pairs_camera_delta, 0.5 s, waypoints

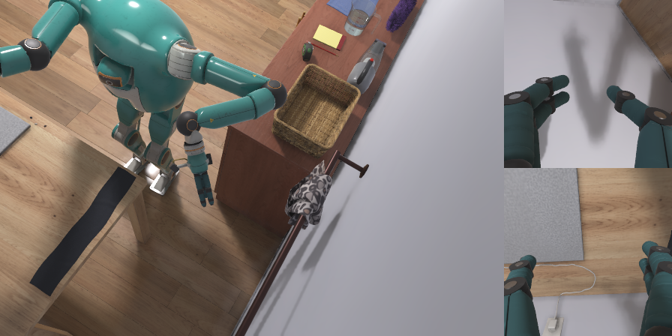R -913 -152 1217, -17 43 89, 86 51 -9, 126, tips 0 -75 146, 12 74 147, -12 74 147. L -140 89 1229, 18 93 33, -19 -30 94, 46, tips 0 32 146, 12 -31 147, -12 -31 147. Camera 1518, 17 -43 -89

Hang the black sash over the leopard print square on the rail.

R: position x=+0 y=+0 z=+0 rotation rx=-0.1 ry=+0.0 rz=+0.0 | L: position x=-167 y=+3 z=+98 rotation rx=+19.7 ry=+6.1 rz=+16.4 grip=-1 thumb thumb_x=+0 thumb_y=+0 thumb_z=+0 index index_x=+0 index_y=+0 index_z=+0 middle middle_x=+0 middle_y=+0 middle_z=+0
